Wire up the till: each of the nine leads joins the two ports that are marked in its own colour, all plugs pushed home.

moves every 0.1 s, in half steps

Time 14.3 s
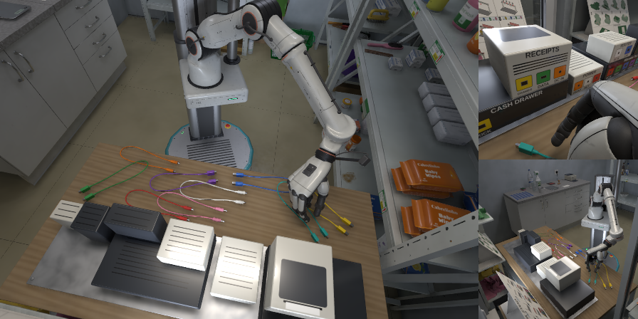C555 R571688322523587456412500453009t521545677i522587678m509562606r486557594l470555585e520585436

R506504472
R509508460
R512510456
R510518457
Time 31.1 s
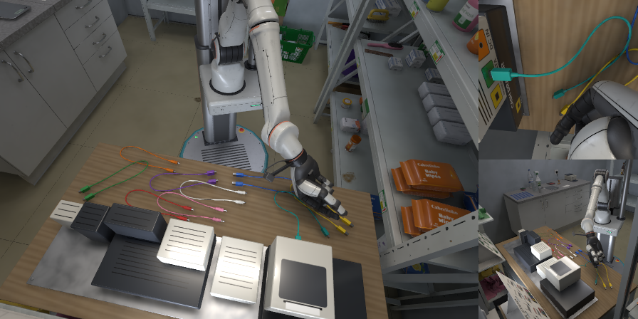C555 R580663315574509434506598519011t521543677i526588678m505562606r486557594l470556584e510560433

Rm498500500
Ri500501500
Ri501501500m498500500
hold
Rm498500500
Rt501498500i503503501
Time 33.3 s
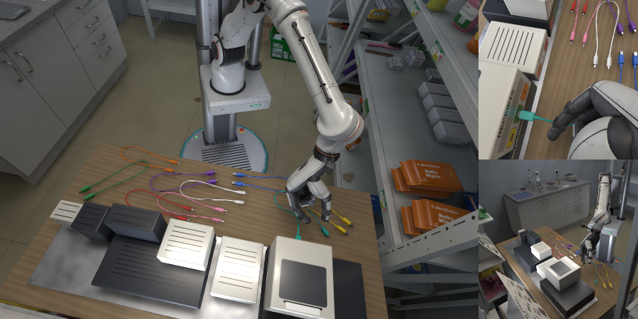C555 R565666313544571445426563523014t522541677i532592678m501562606r485557594l470556585e520564431

R488500496502498539500
R488502496503496537500
R488504496503496537500
R486506497503496537500
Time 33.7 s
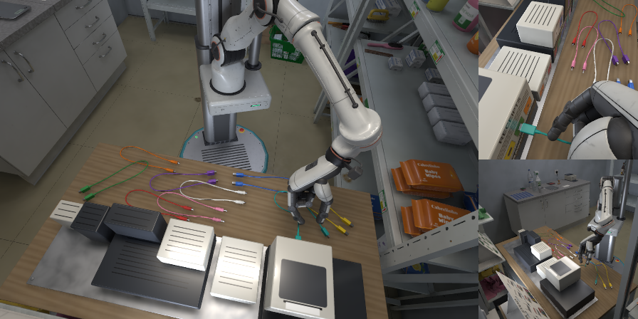C555 R561667312522583449409537521014t522541677i532592678m501562606r485557594l470556585e527570427

R485508496501498538500
R487506494503498537500r499500500
R487510492503496537500
R486518490503496537500
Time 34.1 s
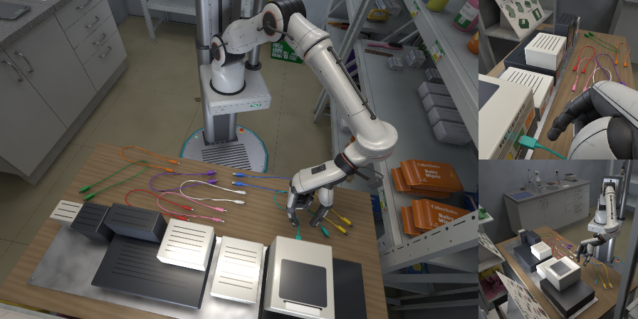C555 R557668311503587452403514519015t522541677i532592678m501562606r484557594l469556585e534578422

R486526486501498531500m499500500
R489534481499500517500
R492532481499500506500
R496518491
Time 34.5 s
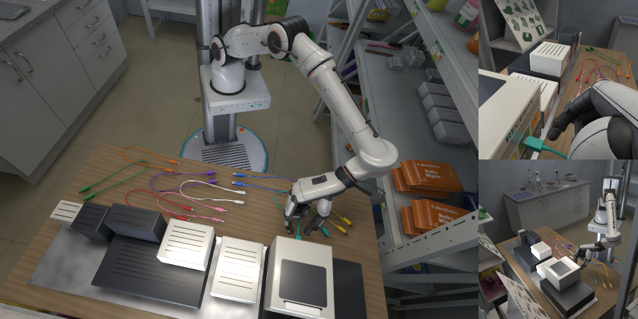C555 R554675306491588453402500518014t522541677i532592678m501562606r484557594l469556585e538588417

R497502499
hold
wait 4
R496496501
hold
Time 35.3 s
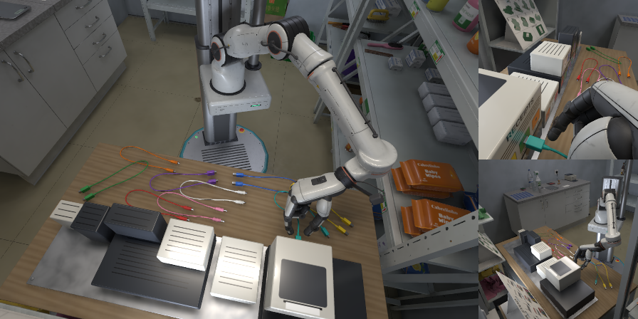C555 R554675306491587452402500518014t522541677i532592678m501562606r484557594l469556585e538588417

hold
hold
R496498491
R493498478
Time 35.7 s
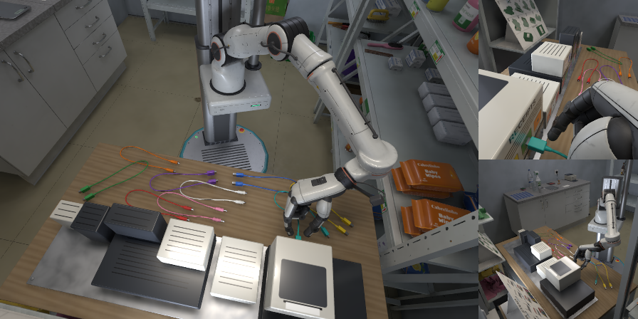C555 R554675306491587452402500518014t522541677i532592678m501562606r484557594l469556585e538589416

R491498472
R492496477
R496496486
hold
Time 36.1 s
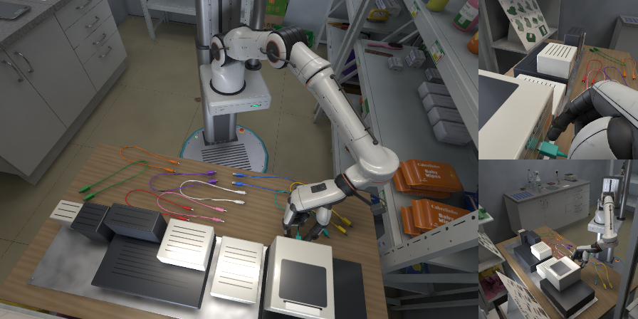C555 R553675300491588452402500519014t522541677i532592678m501562606r484557594l469556585e538593413

hold
hold
Rt500506500i497501500m500501500r501500500
Rm500501500
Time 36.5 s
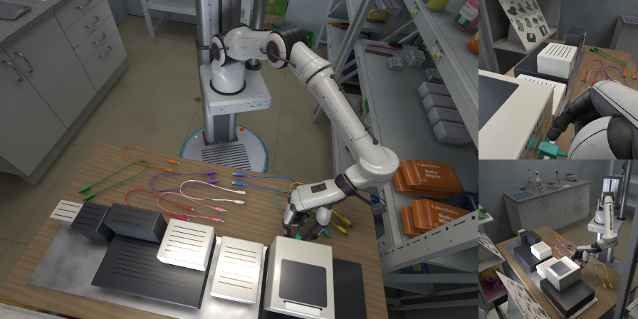C555 R553675300491587452402500518012t522544677i531593678m501562605r485557594l469556585e538593413

Rt500506500m500500499
Rt500505500m499500500
Rt500505500
Rt500505500i499503500
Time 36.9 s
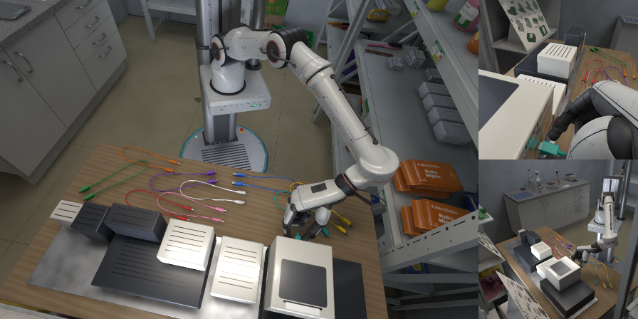C555 R553675300491587452402500518006t522550677i530593679m501562605r485557594l469556584e538593413

Rt500501499
Rt500504498i499499498m500500499r500500499l501500499
Rt500509497i500492498m500500496r500500496l501500496
Rt501514495i501486496m500499495
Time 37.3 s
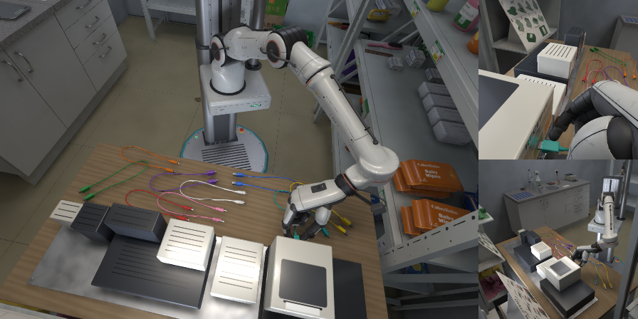C555 R553675300491587452402500518000t521556675i531591677m501561603r485557592l470556582e538593413

Rm500499495r500500496l501501496
Ri499491497m501499495r500501496l501501496
Ri496491498m503499495r500501496
Rm503500495r500501496l501501497
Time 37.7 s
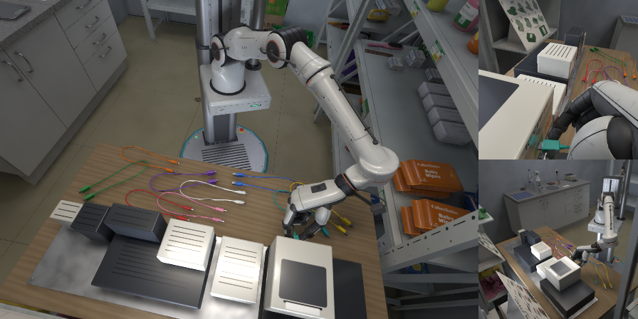C555 R553675300491587452402500518000t521557674i530589677m504560597r485558587l470557578e538593413

Ri496491498m503500495r500501496l500501497
Rm503500496r500501496l500501497
Ri498492497m502501496r500501496l500501497
Rt503510497i498492497m502501497r500501497l500501497
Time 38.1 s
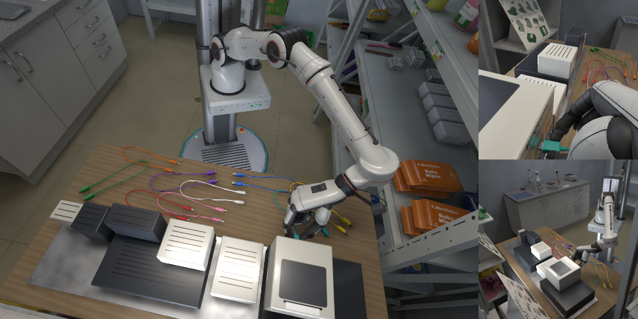C555 R553675300491587452402500518000t520556674i527589677m507561592r485558582l469559574e538593413

Rm501502498r500502498
R498498508m501502499r500502498
R499498510i499492498m501502499
R498496508i500492498m500501499
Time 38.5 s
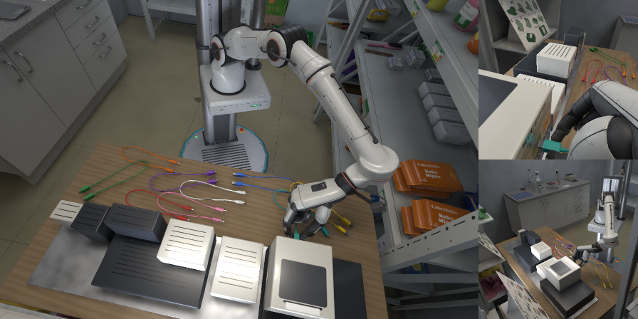C555 R553675301491587452402500518000t521556675i524590677m508564589r486560580l468560572e538592414

R497498507t501510497i500491498m500501499r500501499
hold
Ri500489497m501500500
hold
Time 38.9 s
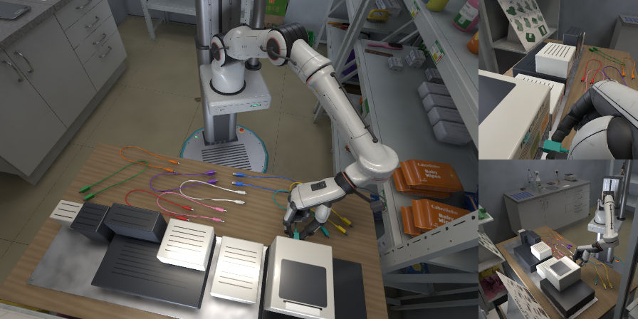C555 R553675302491587452402500518000t520556675i523589677m509564589r486561579l468560572e538592414

R498498501
Rt500511497i501489497
R500496514t501514496i502486496
R505494540t501515495i502485496
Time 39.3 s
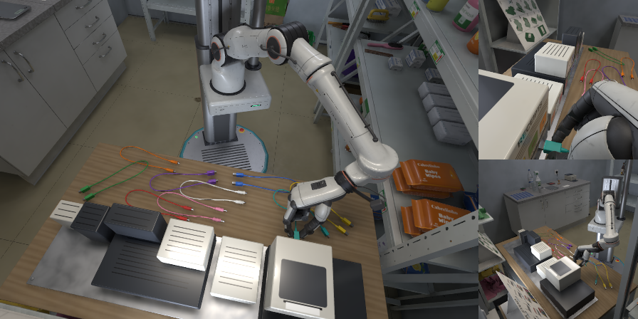C555 R554675304491587452402500518000t518557675i523589677m509564589r486561579l468560572e538591415

R506470552497500499500
R503432548494500502500i502484495
R502404535489502502500t502516495
R501396526485504503500
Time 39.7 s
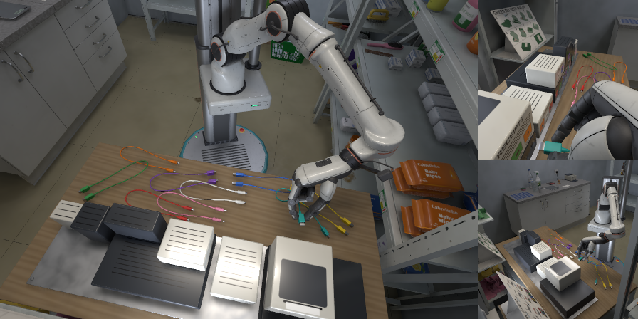C555 R555660313490584446402500519000t517557675i523589677m509564589r486561579l468560572e537579424

R498396518483504504500
R498396516481502503500
R498396516478504503500
R497394514474504505500
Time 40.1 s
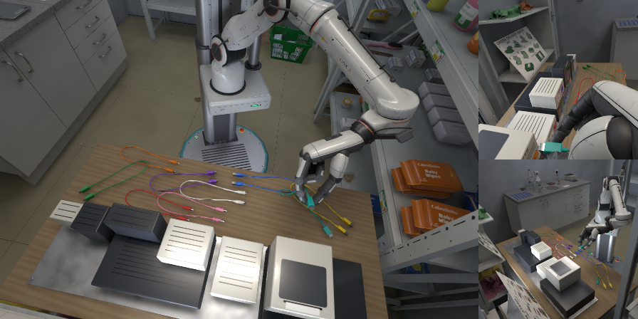C555 R555637315488575435402501520000t516557675i523589677m509564589r486561579l468560572e533569432

R499398513474504505500
R498398511474504505500
R497398509474504505500t502515494
R497398509474504505500
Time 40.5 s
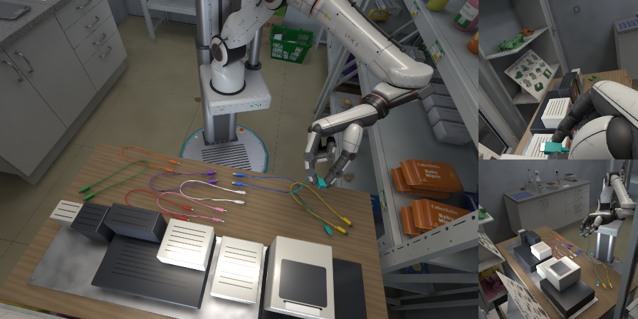C555 R555615317484561422402502522000t516557675i523589677m509564589r486561579l468560572e531564439

R498398508472504504500
R498398508472504504500
R498400508474504505500
R494398506474504505500
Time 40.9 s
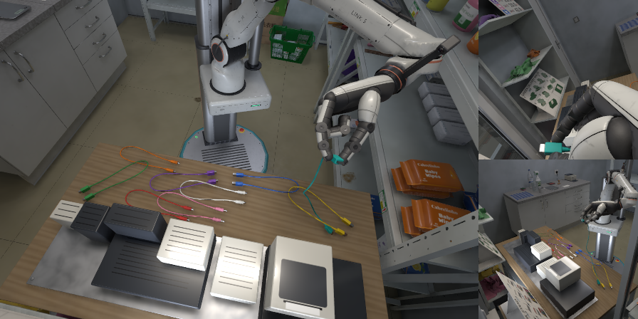C555 R555595318481546413403503523000t515557675i523588677m509564589r486561579l468560572e530561443

R495400503474504505500
R494398502474502505500
R492402496478502503500
R486402486481502503500
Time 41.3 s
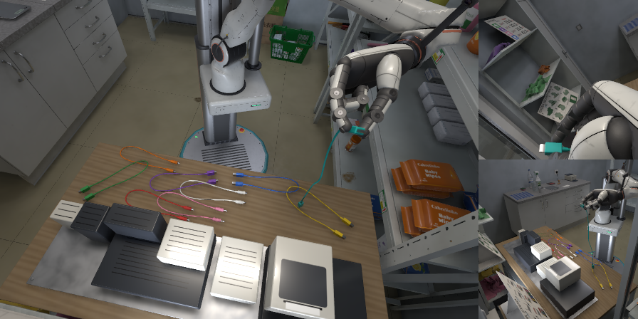C555 R554570317478529407403504524000t515557675i523588677m509564589r486561579l468560572e529560445

R481426475483502504500
R478464464487502502500
R483494468491502501500
R489502483
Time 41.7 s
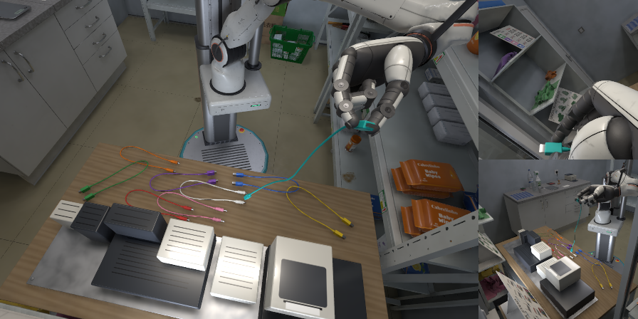C555 R551563310476522405403504526000t515557675i523588677m509564589r486561579l468560572e530562441

hold
hold
hold
hold
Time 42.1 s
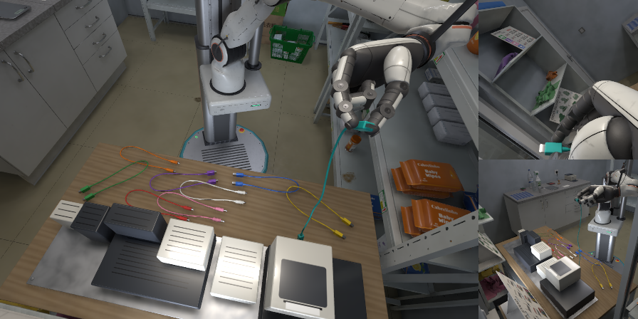C555 R551563310476521405403504525000t515557675i523588677m509564589r486561579l468560572e530562441

hold
R497498502
hold
R497506502
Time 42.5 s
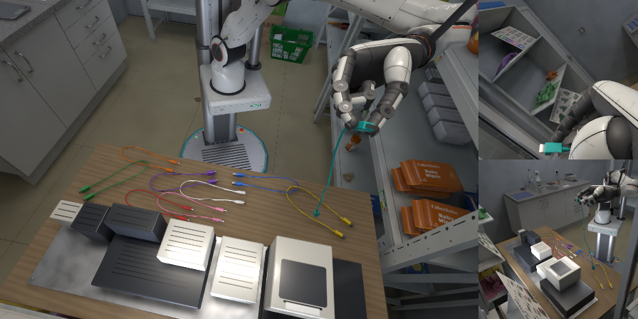C555 R551563310476521405403504525000t515557675i523588677m509564589r486561579l468560572e530562441

R497530502t502515495
R491556504
R474574508503500501500
R456578513507500500500
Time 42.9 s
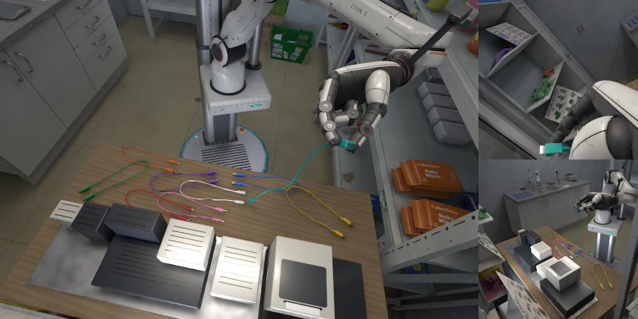C555 R548576311476522405403504525000t513557675i523588677m509564589r486561579l468560572e528561442

R439576517511500498500
R433570518514500496500
R431570520517500496500
R431568520517500496500
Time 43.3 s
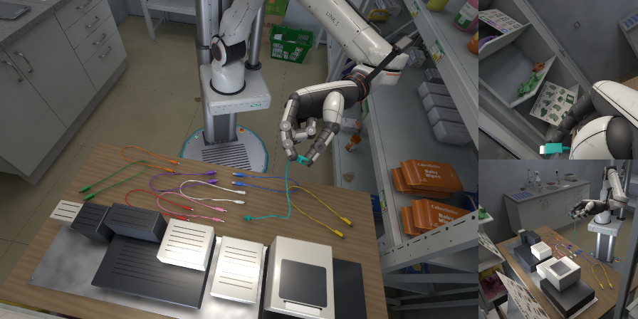C555 R536591314477530407403503525000t513557674i523588677m509564589r486561579l468560572e521555447

R431568520517502496500
R428566519517502496500
R428566519519502497500
R428564519519500497500
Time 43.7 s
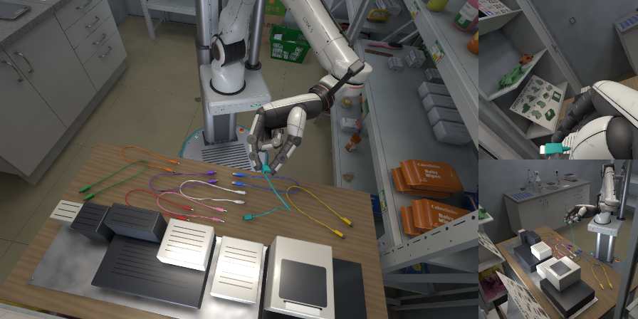C555 R519609318478543412403503525000t513557675i523588677m509564589r486561579l468560572e514552451

R428564519519500497500
R426564518519502497500
R428564519519502497500
R428564519519500497500t505515495
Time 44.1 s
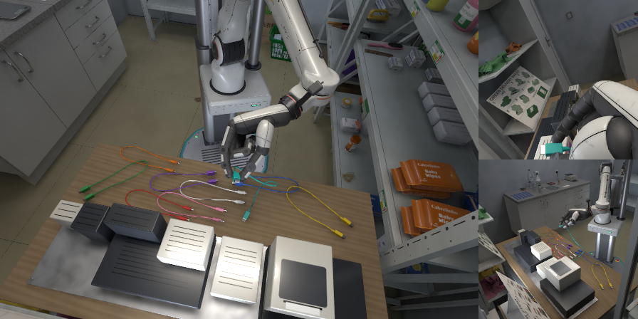C555 R506622322479553418403502526000t513557675i523588677m509564589r486561579l468560572e509550453

R427564517519500497500
R426564518521502496500
R427564517521502496500
R429564516519500497500
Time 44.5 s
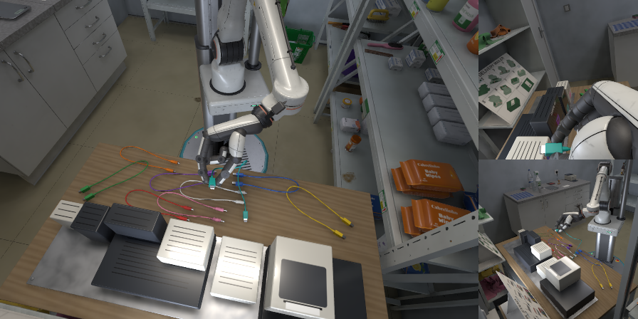C555 R489639326481566428403501526000t514557675i523588677m509564589r486561579l468560572e505550453

R427566517519500497500
R427566517519500497500
R427566517518500498500
R429564516518500498500
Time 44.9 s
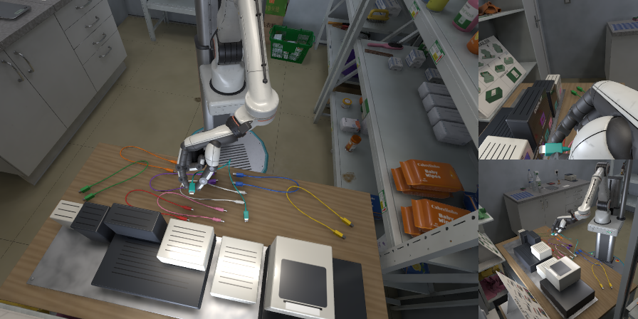C555 R473654330483576437403500526000t514557675i523588677m509564589r486561579l468560572e502550450

R428566515518502498500
R430566513516502499500
R430568513516500499500
R430566513513500498500
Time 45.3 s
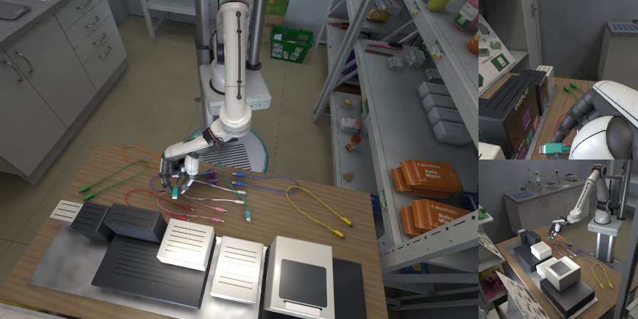C555 R458670333485583447403499525000t514557675i523588677m509564589r486561579l468560572e498553444

R428568512513502498500
R431572508512502499500
R436574497510500501500
R449566488507500500500
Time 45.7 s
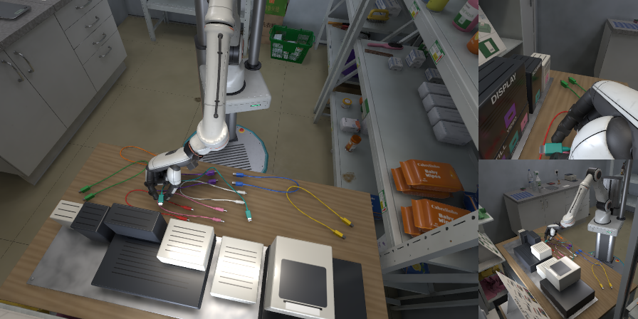C555 R445684334486587453403498525000t514557675i523588677m509564589r486561579l468560572e492558434

R468550478
R489526476501500502500
R498510487
hold
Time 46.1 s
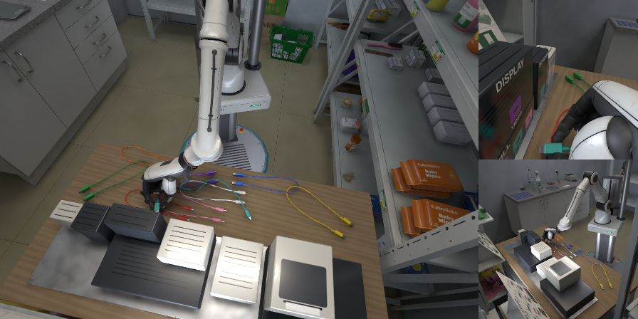C555 R441692331486589456403497526000t514557675i523588677m509564589r486561579l468560572e490563426

R502496499
hold
hold
hold
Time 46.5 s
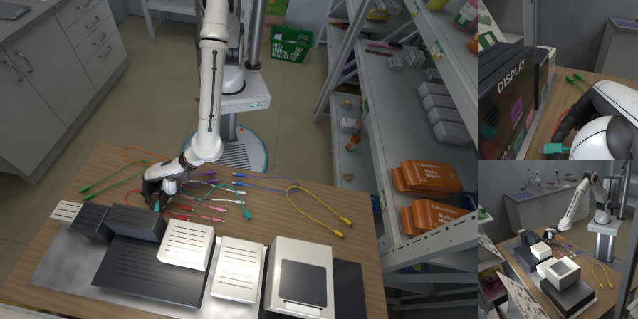C555 R441692330486588455403497526000t514557675i523588677m509564589r486561579l468560572e490563426

hold
hold
hold
R500498493497510499500
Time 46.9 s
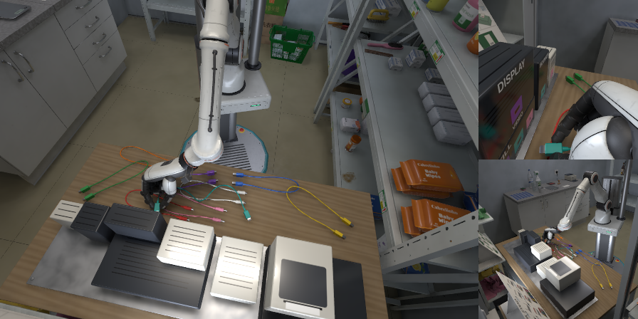C555 R441692330485588455404497527000t514557675i523588677m509564589r486561579l468560572e490563426

R499496481495520496500
R500496471495526496500
R499496467494530494500
R500498471495526496500
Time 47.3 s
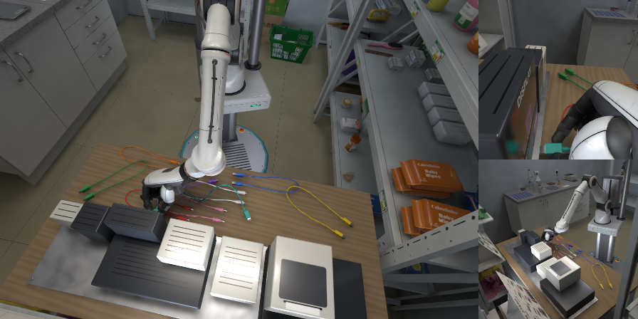C555 R440691323479587455411502546000t514557675i523588677m509564589r486561579l468560572e491568420

R498498479496518498500
R499498491
R499498498499502498500
hold
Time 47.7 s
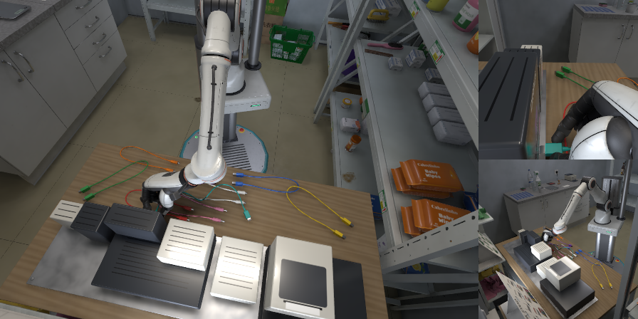C555 R440691321477587456414503551000t514557675i523588677m509564589r486561579l468560572e491571417

hold
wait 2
R502498503
hold
hold
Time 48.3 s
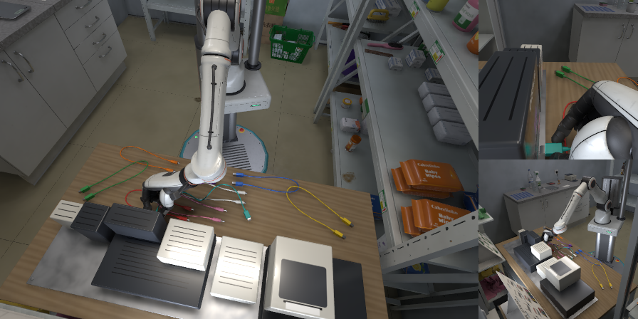C555 R440691321477587455414503550000t514557675i523588677m509564589r486561579l468560572e491571417

hold
R498498501499502496500
R494498499499502491500
R495496496
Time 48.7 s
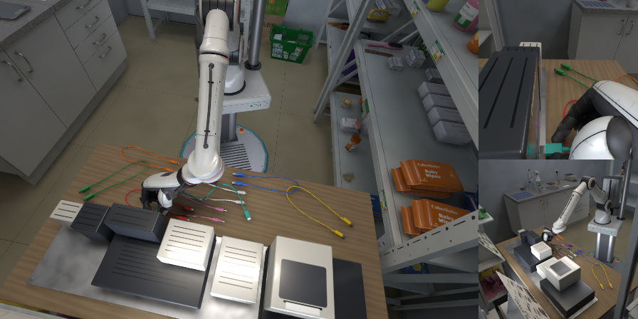C555 R440691321480587455415507551000t514557675i523588677m509564589r486561579l468560572e491571417

R498498497
R501498494
R499498496
hold
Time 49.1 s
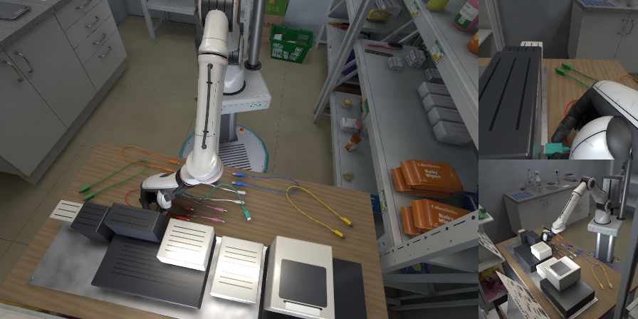C555 R440691320480587456414507551000t513557674i523588677m509564589r486561579l468560572e490571417

Rt506514495i502484495
hold
hold
R501498494502502499500t506517495i502482494
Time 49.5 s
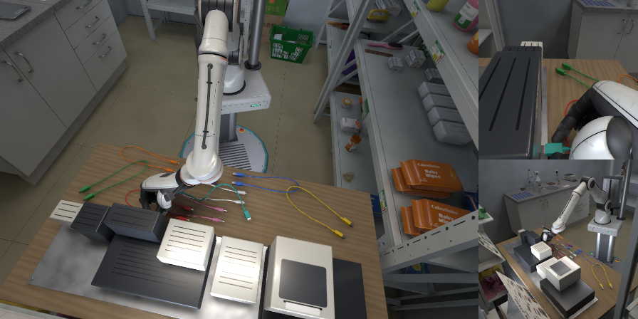C555 R440691320480587456415507552000t513557674i523588677m509564589r486561579l468560572e490571417

R502498492502506499500t506517494i502481494
R501496490503506498500
R499496488504504499500
R501498490
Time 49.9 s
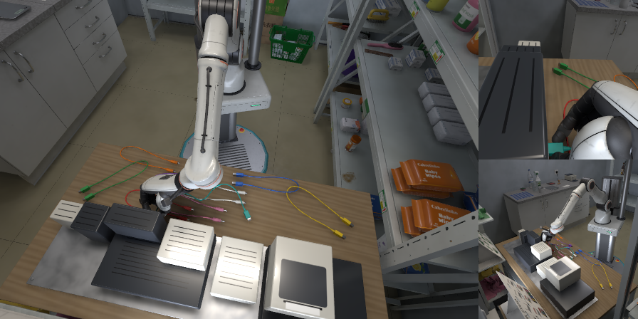C555 R440691319479589460417506556000t512558674i522589677m509564589r486561579l468560572e490574414

hold
hold
R498496494497498492500t508518494i504478492
R496496493496498486500t508519493i504476491
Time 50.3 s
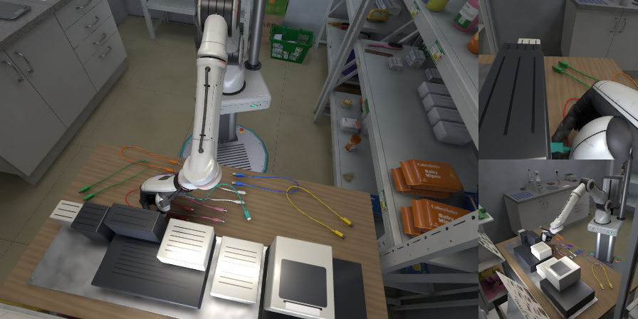C555 R440691319482589459417509555000t512558674i523588677m509564589r486561579l468560572e490574414

R493494493494498484500
R494496494496498486500t509520493i503477492
R499498496499500503500
R506498494503500519500
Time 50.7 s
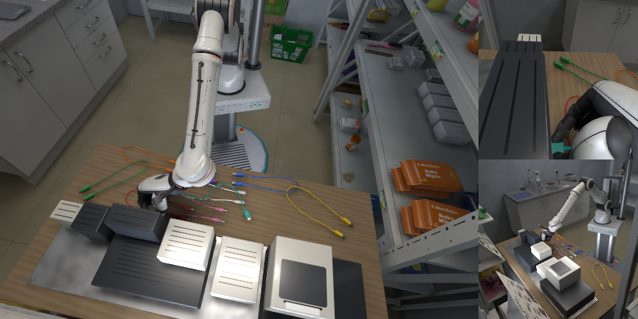C555 R439691319485590458418512555000t512559674i524588677m509564589r486561579l468560572e488573416

R507500493503498519500
R503498493
hold
hold
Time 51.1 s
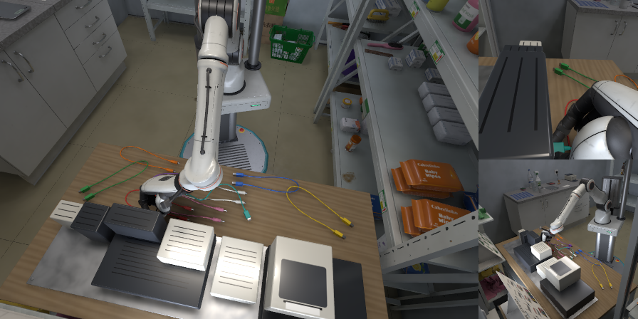C555 R439691319479589460417506555000t512559674i524588677m509564589r486561579l468560572e490574414

R499498498t508514495i501482494
R498498501t502505499i500494499
Rt500499500i500501500
R499498503
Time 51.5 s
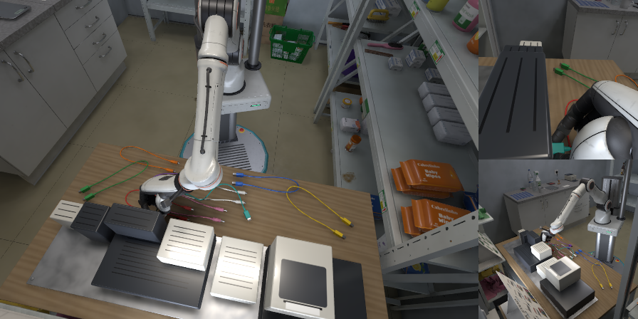C555 R439691319479589459417506555000t511557674i524590677m509564589r486561579l468560572e490574414

R501502519496498501500
R500504536496496501500
R499502542496496501500
R499500532497496502500
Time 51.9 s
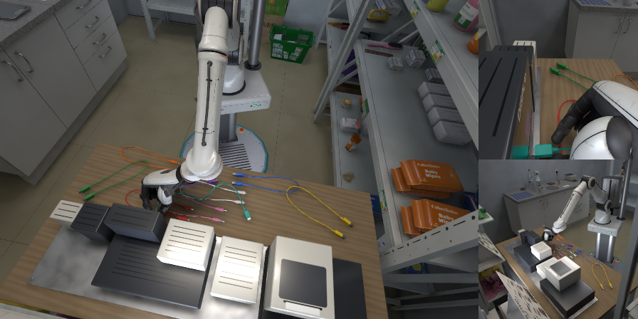C555 R439692325480587456415507552000t512557674i524590677m509564589r486561579l468560572e490570418

R501500519t501500500i500499500m500500501r500500501l500500501
Rt505491502i499501501m500499507r500499502l500499502
Rt507489502i498501501m500497510r500497509l501497507
Rt506490502i498500501m500496508r500498506l502495507
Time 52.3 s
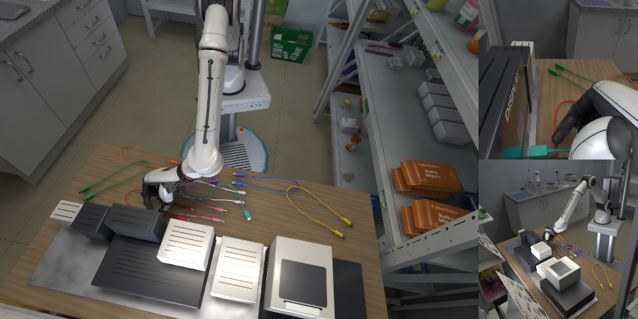C555 R439692326480587455415507552006t517549676i523591678m509561597r486559585l469557577e490569419

Rt505502501i498500500m500500510r500498511l502497510
R497500502t503504501i500496500
R493500504t502505500i500495500
R495500503499498498500t501502500l500501501
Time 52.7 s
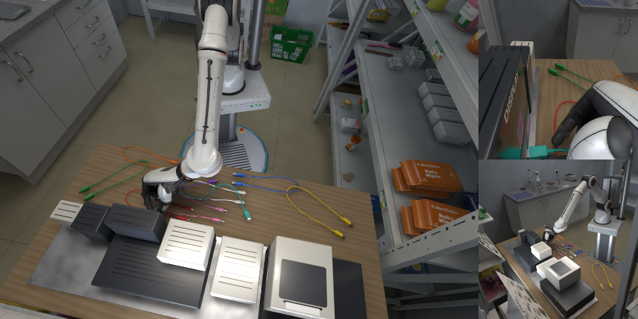C555 R439693326480587455415507552003t521551677i522587678m509562605r486557593l470555585e490569419

Rt501500500i500495500
R498498501500500500500i501495500
Ri501495500
R499498498i501495500
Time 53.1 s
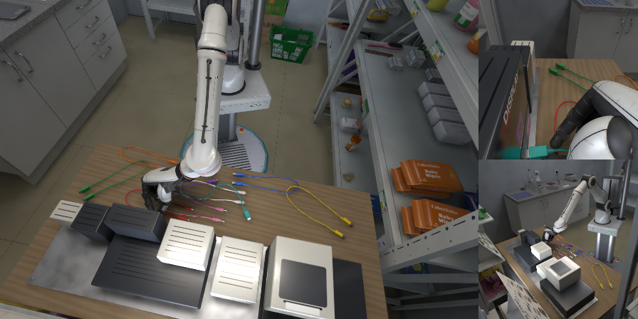C555 R439693326481587455415507551001t521550677i523582678m509562605r486557594l470556585e490569420

R498498497i500495500
R499498496i501494500
R499498496t502506498i501494498
Rt502514496i502487495m500500496r500500497l501500497
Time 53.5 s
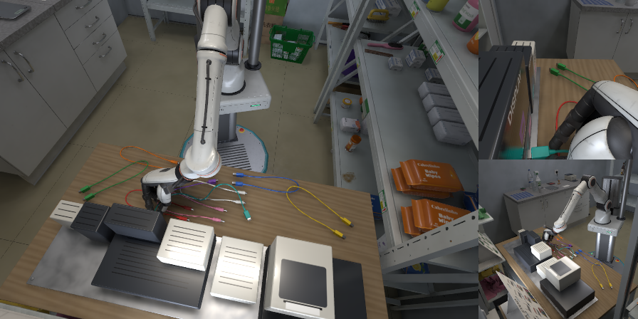C555 R438693326480587455415507552000t520550677i523580679m509562605r486557594l470556585e490569419

Rt503521494i503481493r500500496
Rt504521494i503480493m500500495r500500496l501501496
Rm500500495r500500496l501501496
Rr500500496
